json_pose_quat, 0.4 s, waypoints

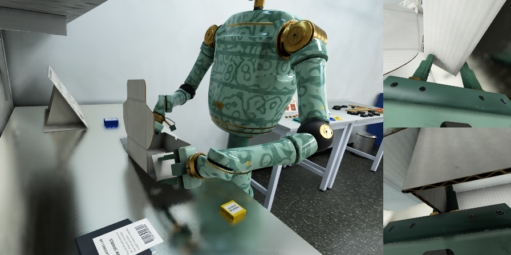R 431 -119 937, 52 13 -84, -1 99 15, 3. L 459 183 992, 36 -81 -46, -1 49 -87, 57. Base. Camera 721 748 1353, -49 -81 -33, -87 49 10
{"right": {"position": [0.431, -0.119, 0.937], "rotation": [0.268, 0.017, 0.960, 0.075], "gripper": 0.003}, "left": {"position": [0.459, 0.183, 0.992], "rotation": [0.154, -0.094, 0.850, -0.495], "gripper": 0.057}, "base": [0.000, 0.000, 0.000]}

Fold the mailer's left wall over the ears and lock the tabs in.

{"right": {"position": [0.430, -0.116, 0.930], "rotation": [0.271, -0.001, 0.962, 0.015], "gripper": 0.000}, "left": {"position": [0.459, 0.153, 0.998], "rotation": [0.156, -0.090, 0.864, -0.470], "gripper": 0.056}}
